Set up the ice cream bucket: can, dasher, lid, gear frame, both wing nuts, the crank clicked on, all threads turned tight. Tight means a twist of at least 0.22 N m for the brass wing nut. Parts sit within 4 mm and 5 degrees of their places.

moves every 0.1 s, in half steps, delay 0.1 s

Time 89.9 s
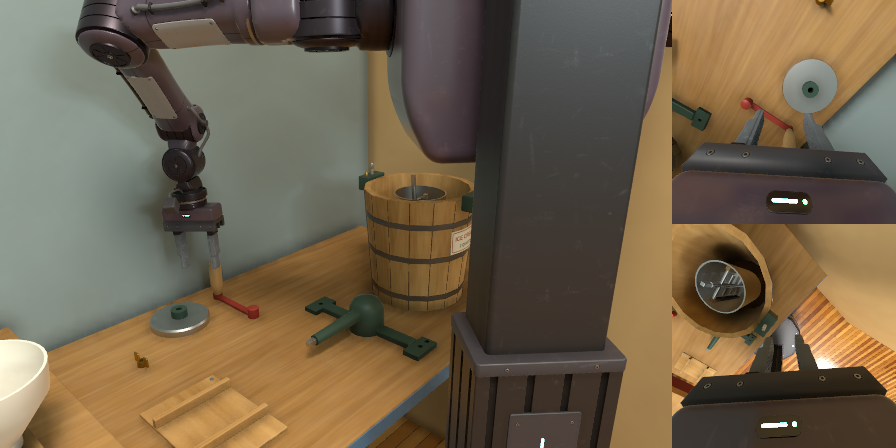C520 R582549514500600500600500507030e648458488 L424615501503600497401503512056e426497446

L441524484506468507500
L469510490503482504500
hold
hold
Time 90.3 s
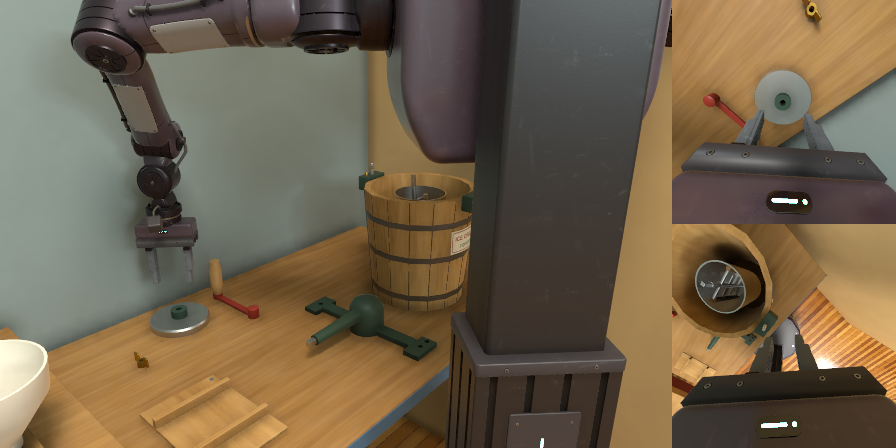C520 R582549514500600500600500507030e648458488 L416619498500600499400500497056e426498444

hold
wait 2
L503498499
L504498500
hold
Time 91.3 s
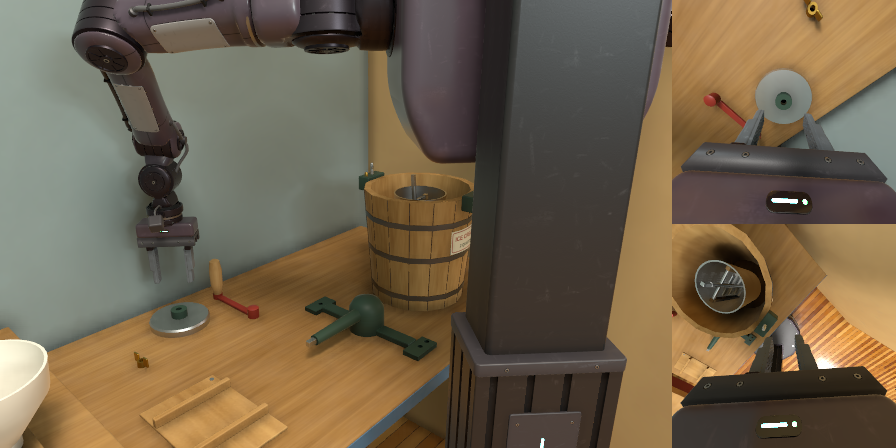C520 R582549514500600500600500507030e648457488 L416620498500600499400500497056e426498446

L503554499
L501564498
L501558498
L501548498
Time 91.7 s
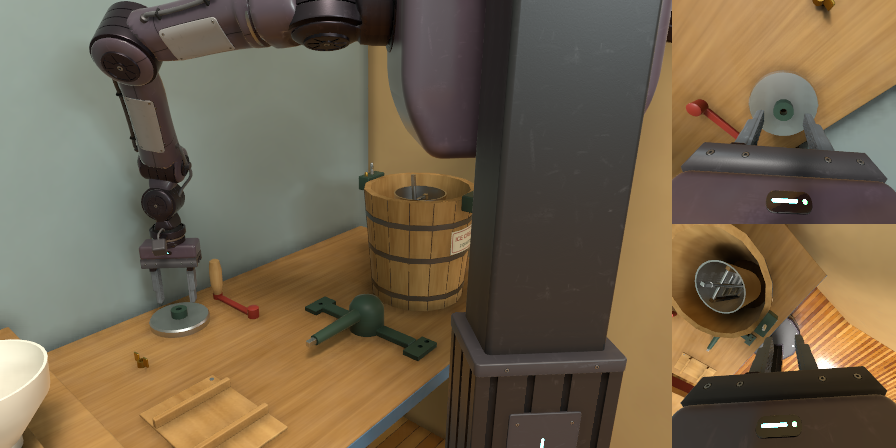C520 R582549514500600500600500507030e648457488 L416633499500600500400500497056e430504453

L504532497
L504518497
L501506498
hold
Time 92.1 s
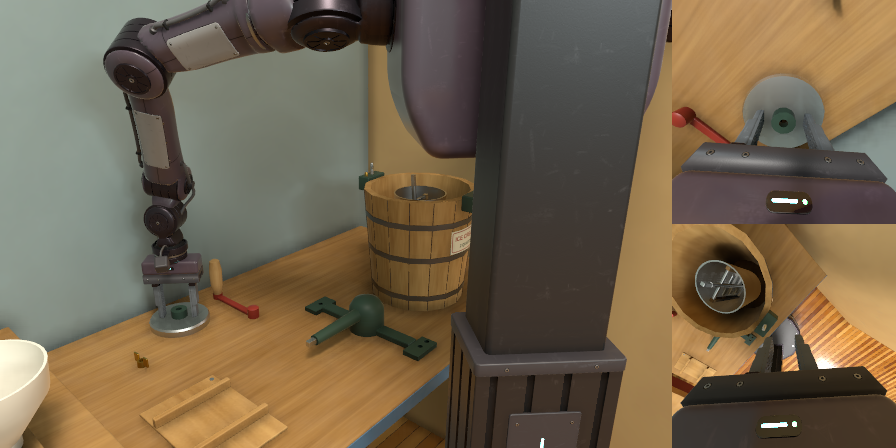C520 R582549514500600500600500507030e648457488 L416639498500600500400500497056e431508456

hold
L501498498500500500463
hold
hold
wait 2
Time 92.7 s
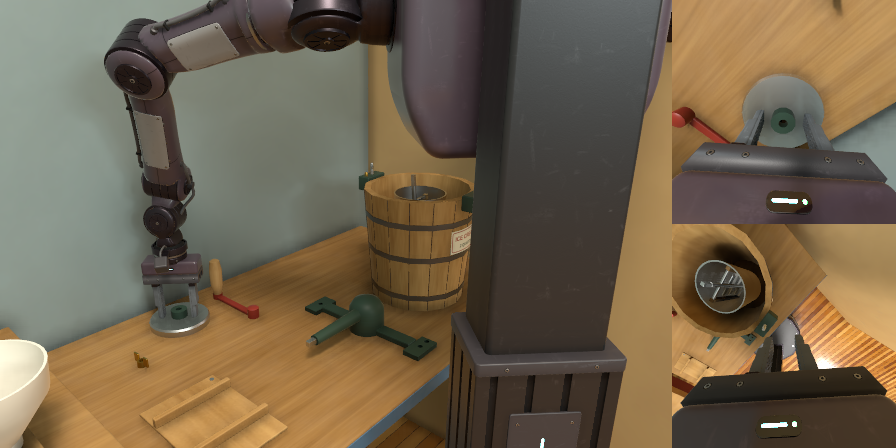C520 R582549514500600500600500507030e648457488 L416639498500600500400500497045e431508456

hold
hold
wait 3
R518498480 L504474500500502500500
R537496460 L511446501500506500500
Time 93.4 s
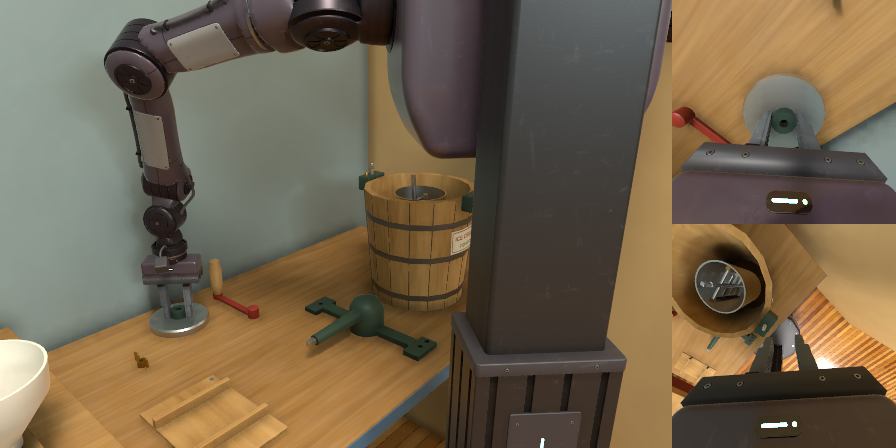C520 R582549514500600500600500507030e649457487 L416638498500600500400500497033e431506455

R556494442 L522416504502512501500
R566494434e558490443 L540398505500518500500e480448462
R559496439e548488445 L559396510500522500500
R542498453e537502462 L574402517500524500500
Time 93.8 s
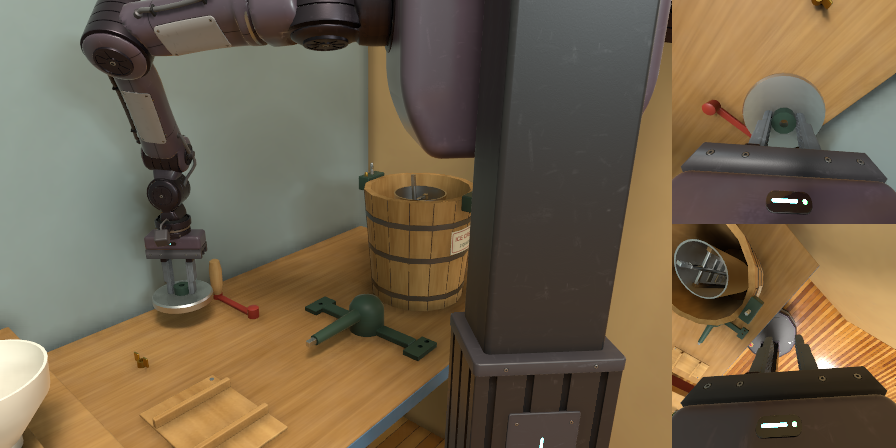C520 R594548501500600500600500507030e662456476 L422619500500600501400500508033e426496445

R522500477e521506483 L585410522498524499500
R507500494e504500497 L592418525498526499500
L598424526500526500500
L604428524500524500500
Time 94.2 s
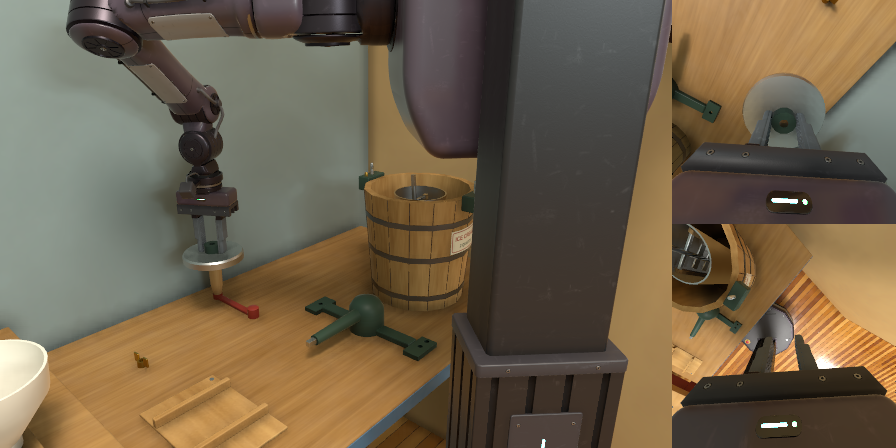C520 R598548497500600500600500507030e664457473 L441600505500600500404500527033e426492443

L606430523500526500500
L609434522498526499500
L610438525498524499500
L612442526500524500500e531476576
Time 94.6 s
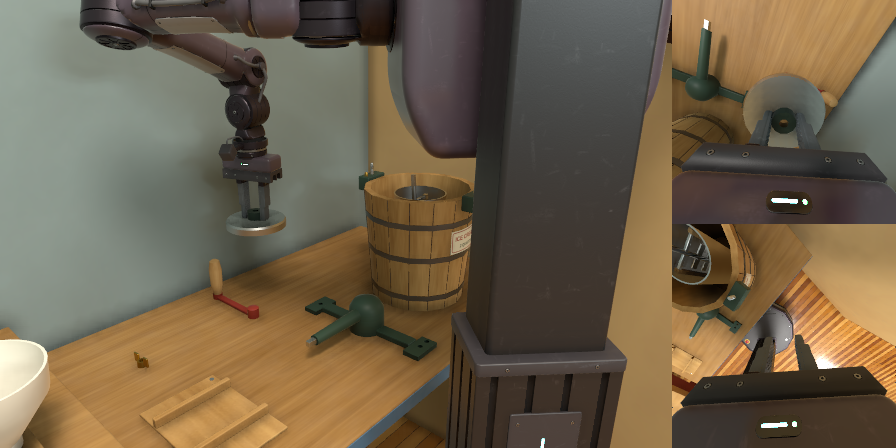C520 R598548497500600500600500507030e664457473 L465586510500600500411500546033e429490454

L613444527500526500500e539468582
L614446525500526500500e555450590
L613450527500526500500e563444587
L615450527501526498500e575438581
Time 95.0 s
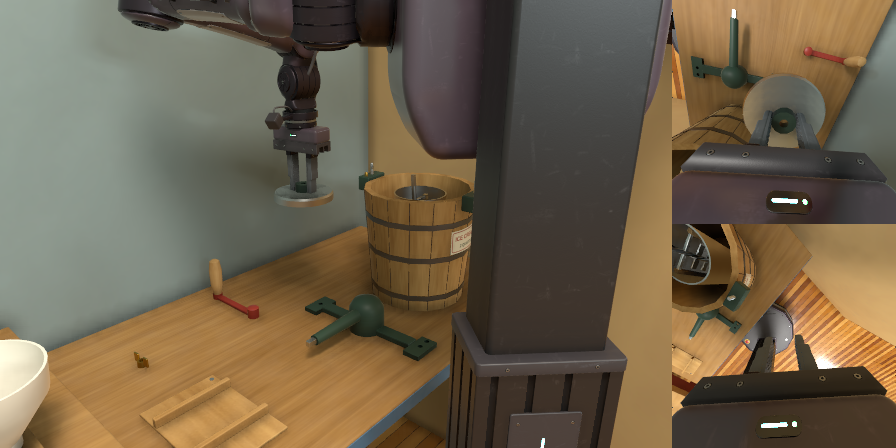C520 R598548497501600499600499507030e664457473 L486575516500600500420500560033e436483468

L616456526498524499500e580448575
L617456528500524500500e591452569
L618462526500526500500e599456562
L617468528501526498500e601468554
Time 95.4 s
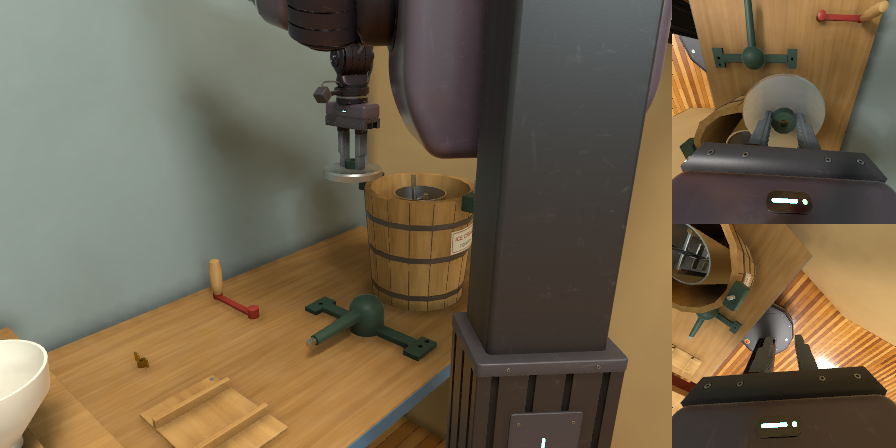C520 R598548497500600500600500507030e664457473 L515564523499600500435500576033e460468488

L615478527501524498500e599488548
L610490525500524500500e600498542
L586504518500520500500e585506531
L560512513501514498500e560510519
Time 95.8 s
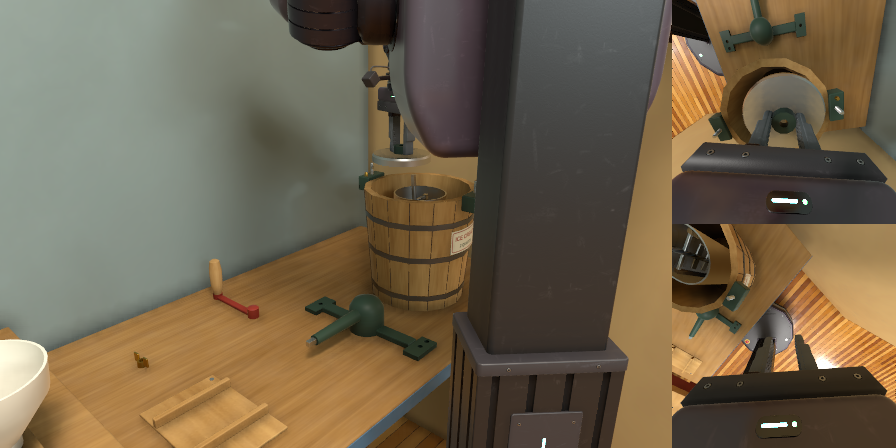C520 R598548497500600500600500507030e664457473 L540561529499600499450500587033e481467497

L529510505501508498500
hold
L496498498
hold
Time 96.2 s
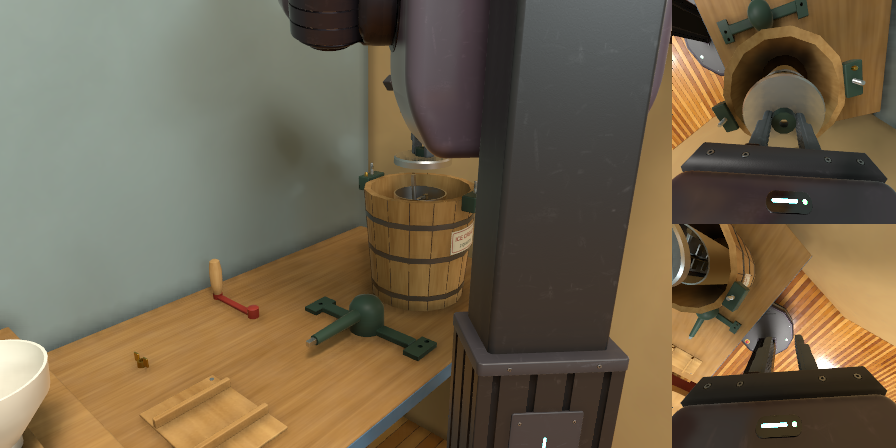C520 R598548497500600500600500507030e664457473 L546563531500600500455500589033e484467498

L498500499
L492508503
L484518506
L481522507503498499500
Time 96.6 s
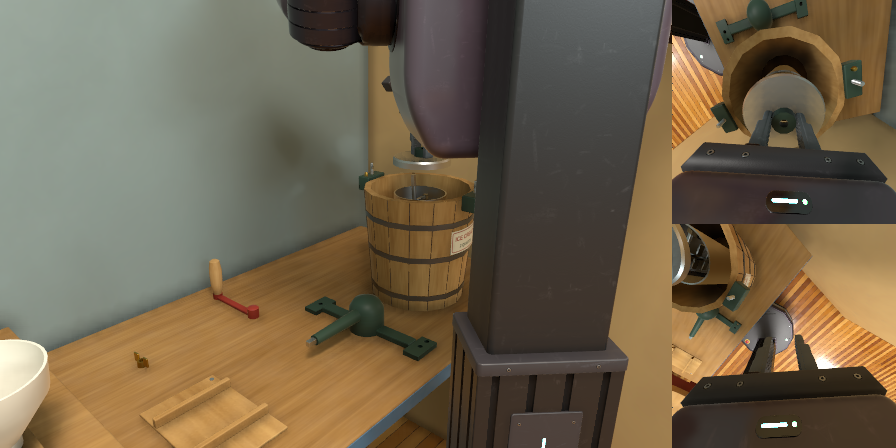C520 R598548497500600500600500507030e664457473 L545565532500600499455500589033e484469498

L481522507
L488520503
L496516500
L499518497
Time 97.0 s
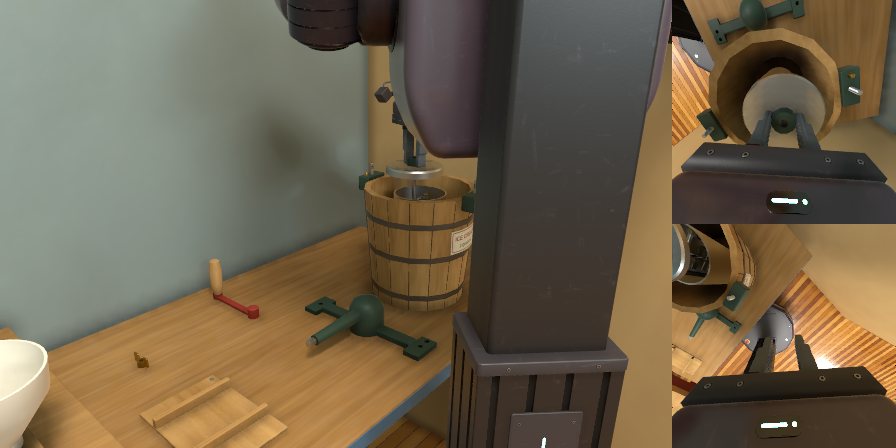C520 R598548497500600500600500507030e664457473 L542570533500600500454500589033e483471499

L500522496
L499520497
L498514499
L497506496
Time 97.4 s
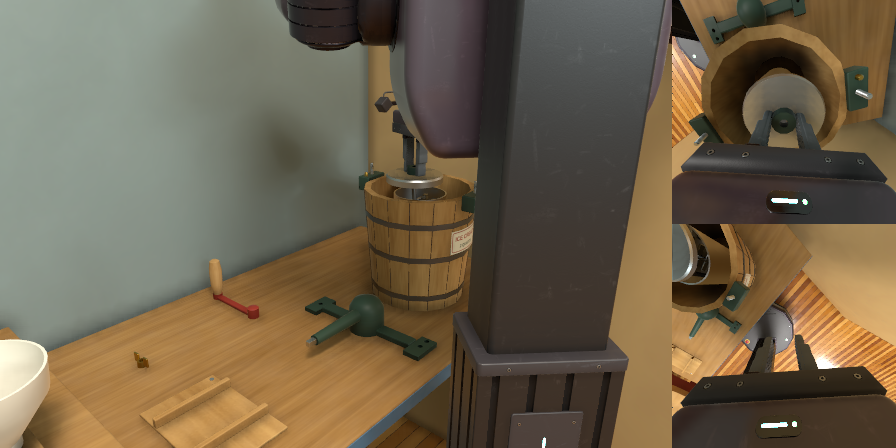C520 R598548497500600500600500507030e664457473 L543574533500600500454500589033e483474500

L497500496
hold
hold
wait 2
L495498497
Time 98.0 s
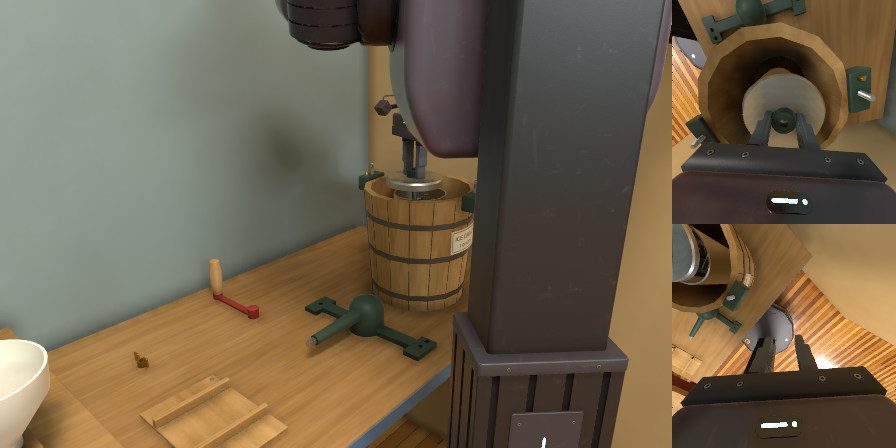C520 R598548497500600500600500507030e664457473 L542575533500600501454500589033e483474500

hold
hold
hold
L503500495
L506504492
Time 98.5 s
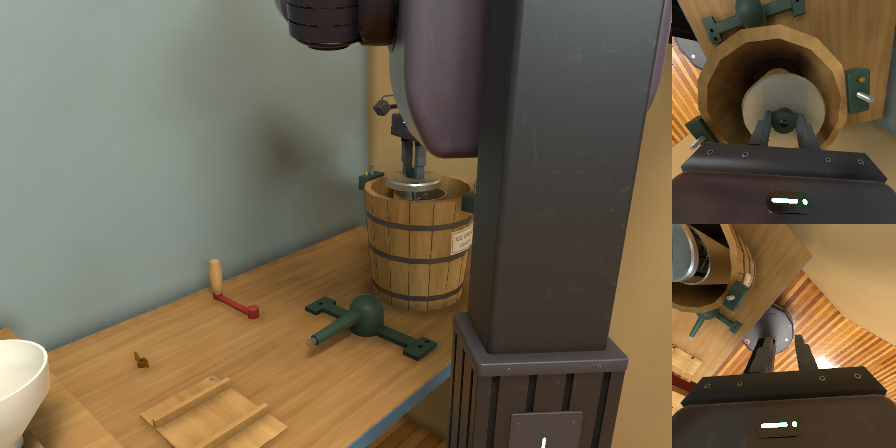C520 R598548497500600500600500507030e664457473 L542575533500600501454500589033e483474500

L507508490
L510512489
L510514489
L507516490
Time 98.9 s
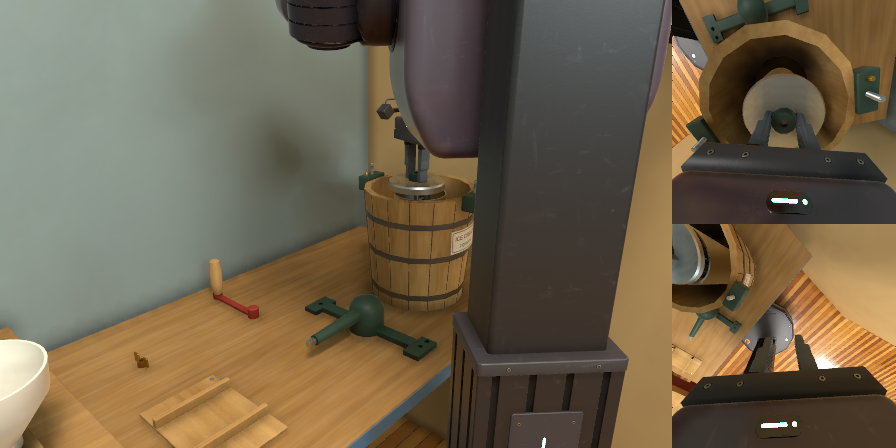C520 R598548497500600500600500507030e664457473 L544578531500600500454500589033e484476500

L503518495e507508503
L499518497e512506503
L499514497
L497510496
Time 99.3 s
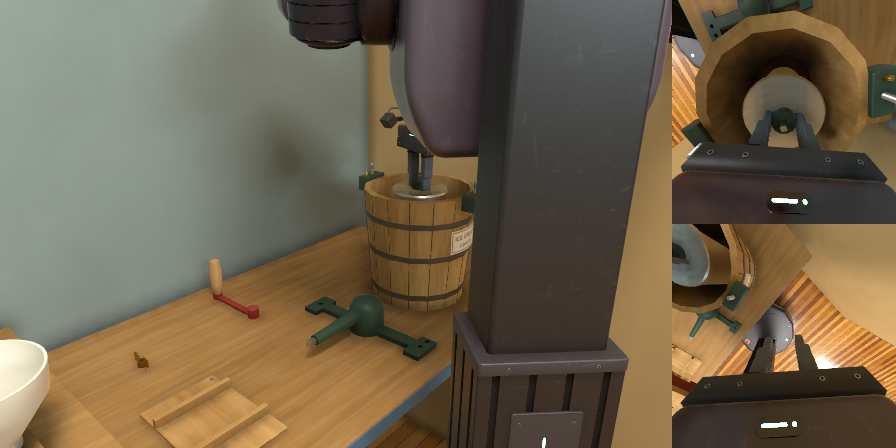C520 R598548497500600500600500507030e664457473 L545582531500600500454500589033e486478501

hold
hold
L499502497500500500521
hold
hold
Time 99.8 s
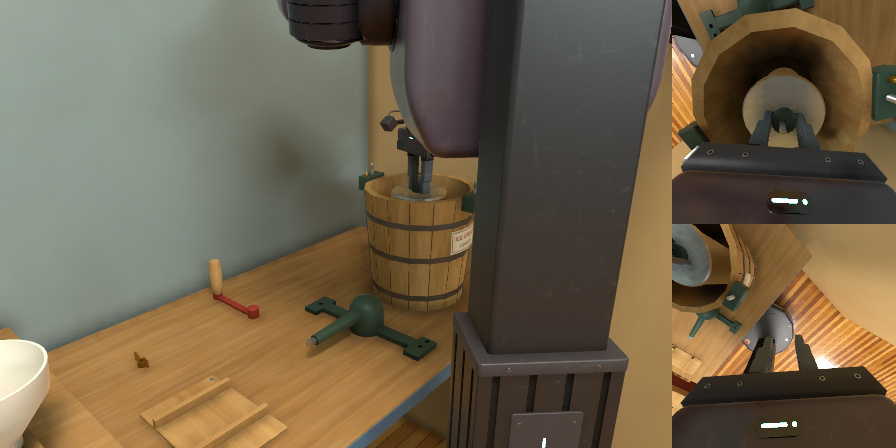C520 R598548497500600500600500507030e664457473 L545583531500600500454500589033e486478501

hold
hold
hold
hold
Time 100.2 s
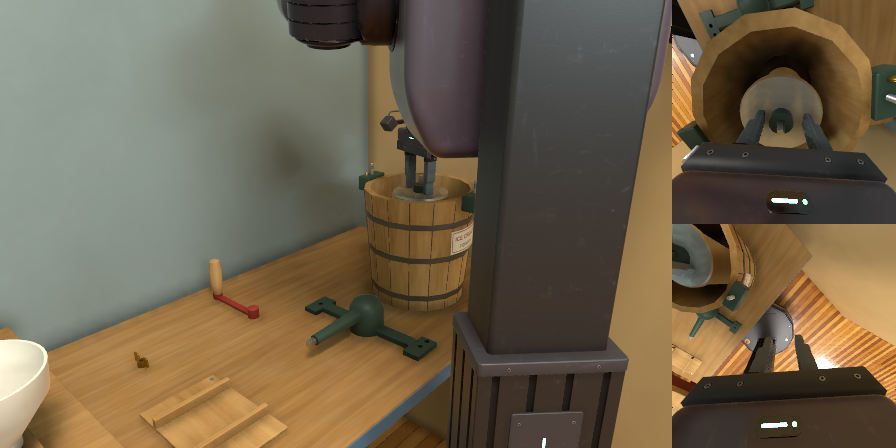C520 R598548497500600500600500507030e664457473 L545583531500600500454500589054e486478501

hold
L495484491501498498540
L490466484501494498540
L473454468500484500540
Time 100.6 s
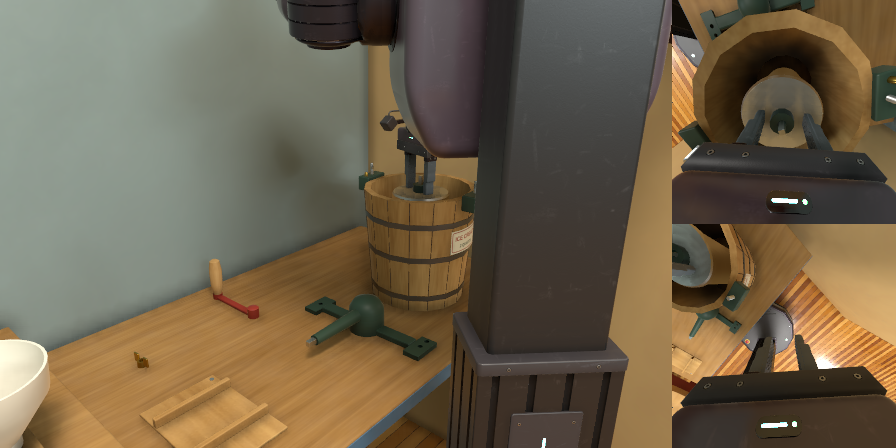C520 R598548497500600500600500507030e664457473 L545582530501600500453500588054e485478501

L456454442500474500540
L440468421500464500540
L430488410500456500528e419496466
L429512407500452500500e424508464
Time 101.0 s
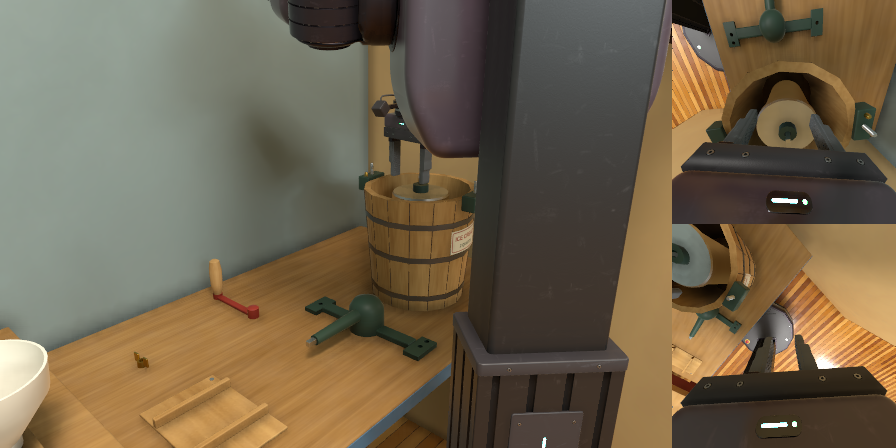C520 R598548497500600500600500507030e665457473 L534573516501600501434500575090e467474494

L434532410498452499500
L442558420497454501500
L452578433497454501500
L463596447499452502500e477560492
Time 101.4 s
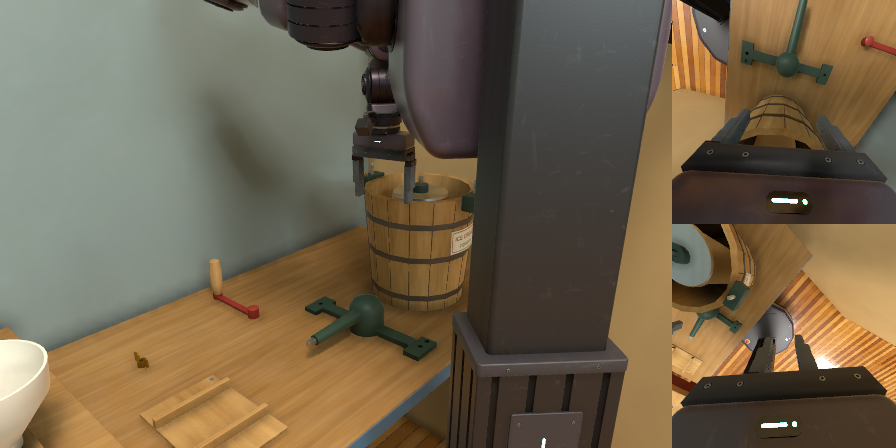C520 R598548497500600500600500507030e664457473 L522580500501600500414500551097e456479489

Re498500504 L471606462500454500500e484576492
L481612474500454500500e481598484
L487612481500456500500e490602480
L492592489500464500500e500576485
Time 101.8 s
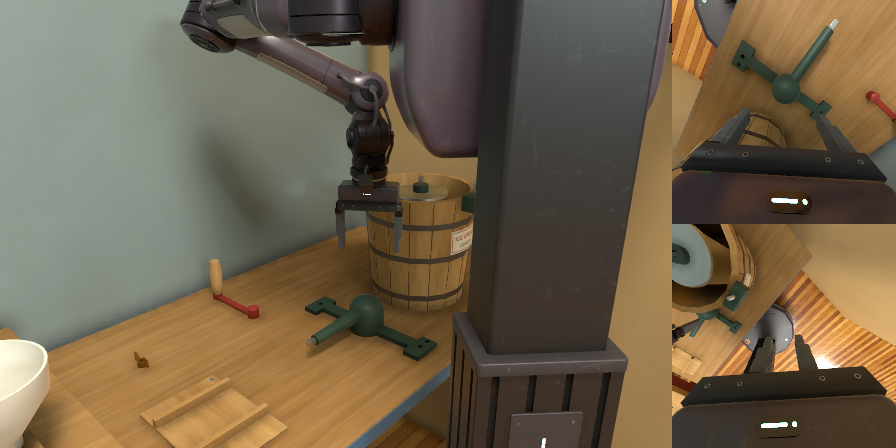C520 R598548497500600500600500507030e664457473 L515603491500600500401500516097e451497486

L496566494500474500500e503552488
L501534498502486501500e502532492
L501510498e499510497
hold
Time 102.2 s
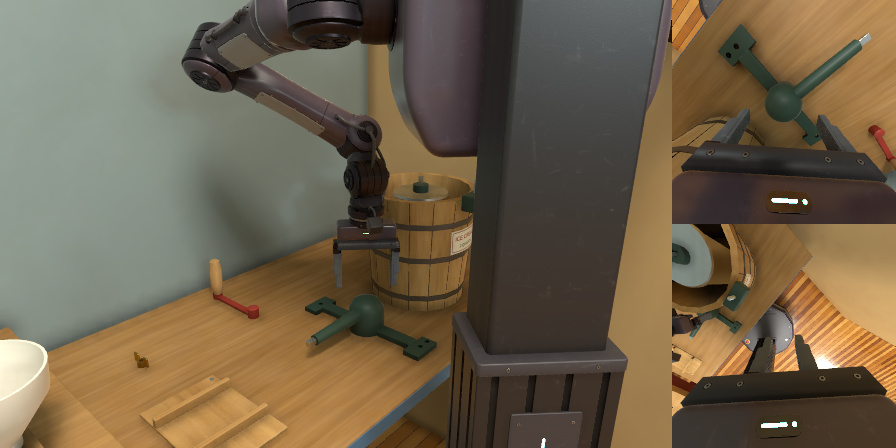C520 R598548497500600500600500507030e664457473 L514619490500600500400500496097e451509483

L501496498501500498500
hold
hold
hold
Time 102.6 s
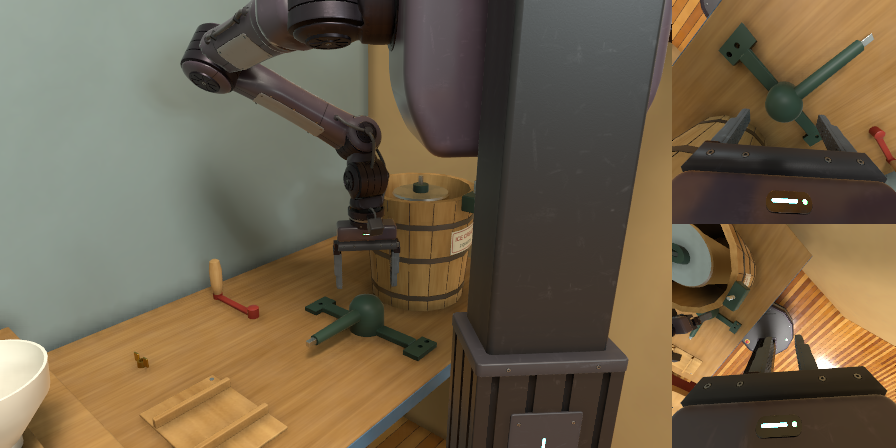C520 R598548497500600500600500507030e664457473 L514619489500600500400500495097e451509482

hold
L500500500
L502500501
hold
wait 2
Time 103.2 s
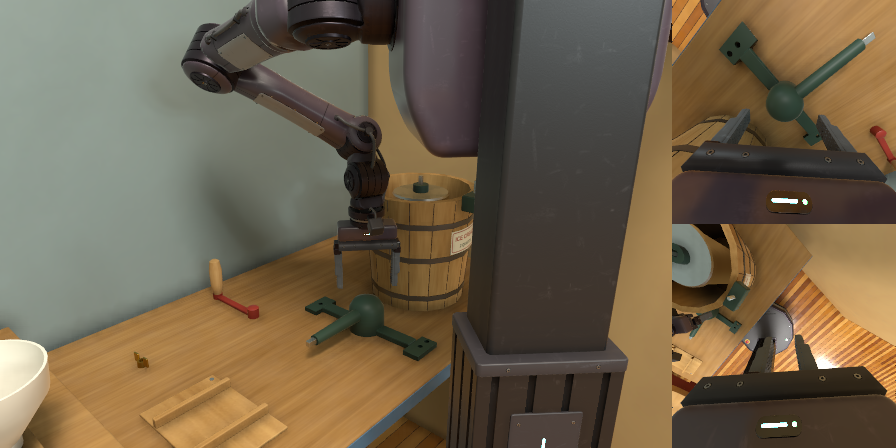C520 R598548497500600500600500507030e664457473 L514619490500600500400500495097e451509483

L499518497
L499540497
L499560497
L499572497e517548492
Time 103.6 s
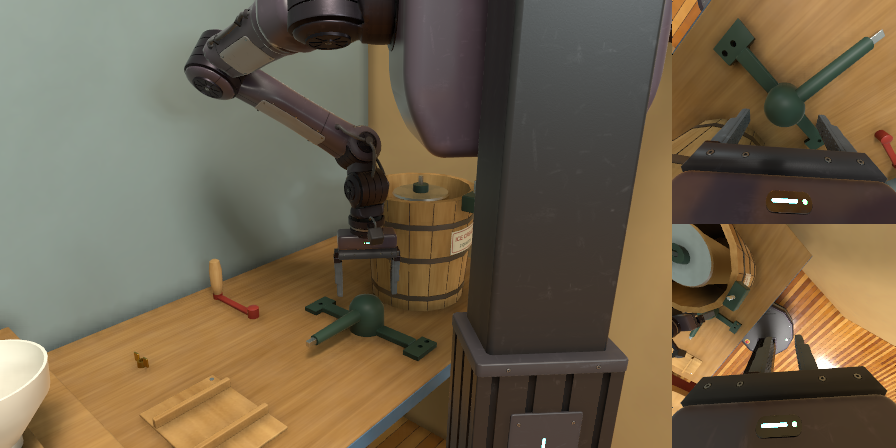C520 R598548497500600500600500507030e664457473 L514627490500600500400500495097e453514483

L499568497e516548490
L499558497500500500500
L499540497
L499522497
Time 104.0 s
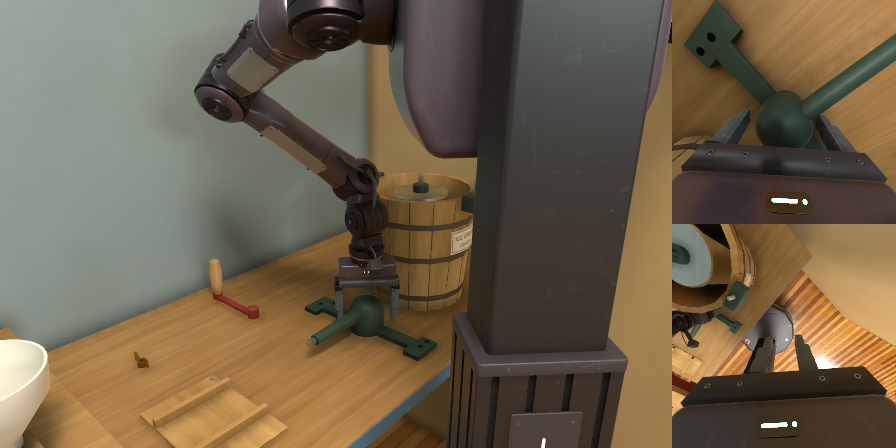C520 R598548497500600500600500507030e664457473 L514640489500600499400500495097e456522481

L500508500
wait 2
L499500497500500500462
hold
L501498498
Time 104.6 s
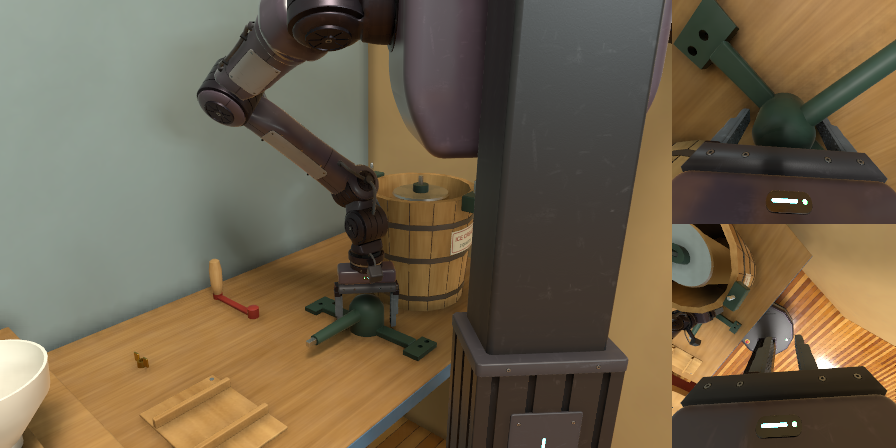C520 R598548497500600500600500507030e664457473 L514641490500600500400500495097e457523481

hold
hold
hold
hold
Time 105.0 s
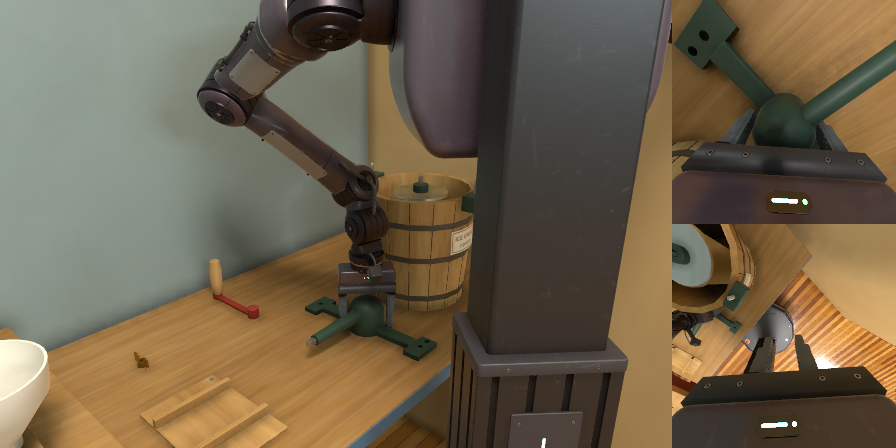C520 R598548497500600500600500507030e664457473 L514641490500600500400500495072e457523481

hold
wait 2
L498476499
L496450500
L490416507e471454500
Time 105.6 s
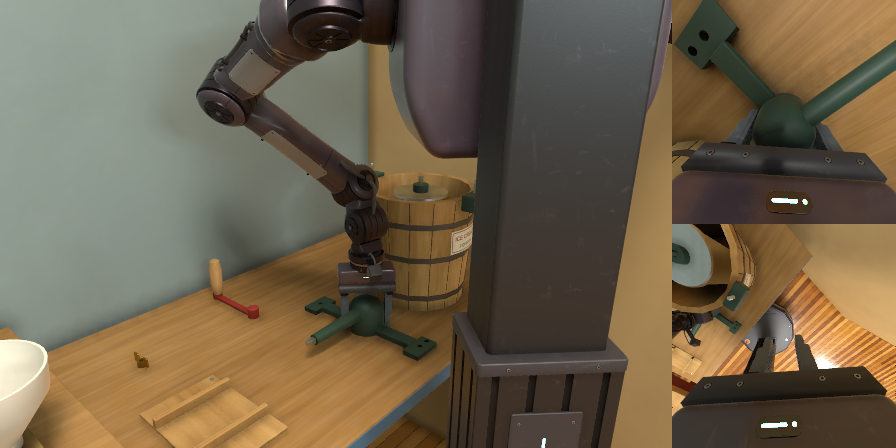C520 R598548497500600499600500507030e664457473 L514638490500600500400500495072e455521480

L485388508e465438499
L483374512e463434494
L484374515e468440489
L486376520500502500500e476440491
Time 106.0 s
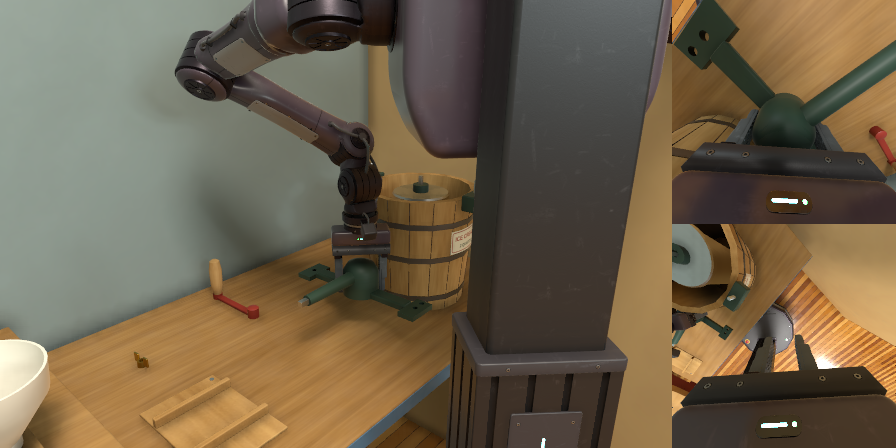C520 R598548497500600500600500507030e665457473 L510615492500600500400500495072e446507478

L487376523500508500500e481436493
L493376525499524502500e487436499
L498380528499546502500e498422508
L501388531500570500500e510396511
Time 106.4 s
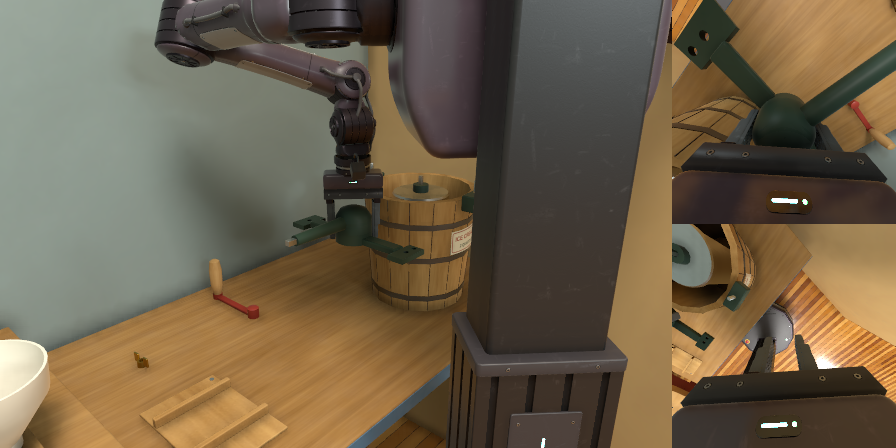C520 R598548497500600500600500507030e664457473 L508592497500600500400500504072e442497477

L504394533502586501500e518388508
L510398536502592501500e526398506
L513404537500594500500e530416503
L519412544500594500500e538420504
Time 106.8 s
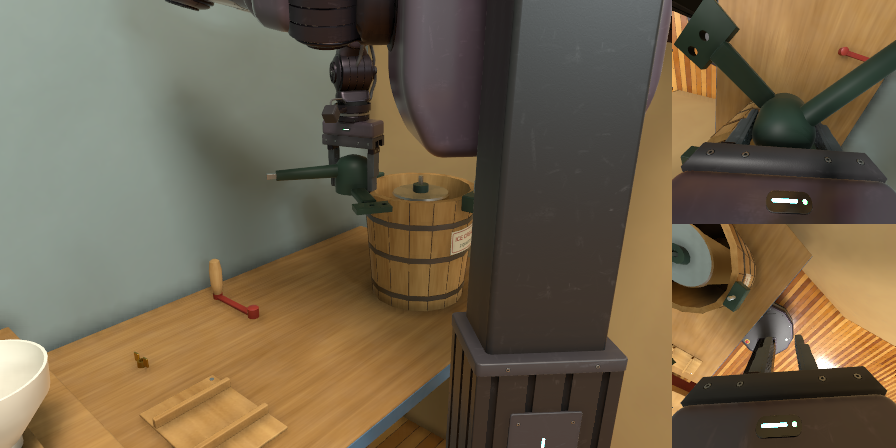C520 R598548497500600500600500507030e664457473 L509567505500600500427500569072e446471478

L526416548502594501500e547426509
L535422552502596501500e552442516
L543434553502596501500e558454523
L555452557502594501500e568462530
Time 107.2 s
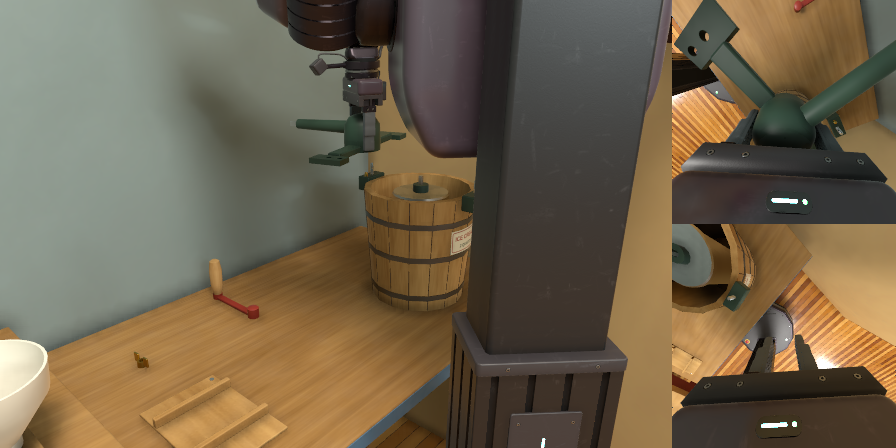C520 R598548497500600500600500507030e664457473 L514552515500600499483501599072e454459479

L564470556503594499500e579470535
L569494550503594499500e582488538
L572516540502594501500e580504542
L570540526502596501500e577514538
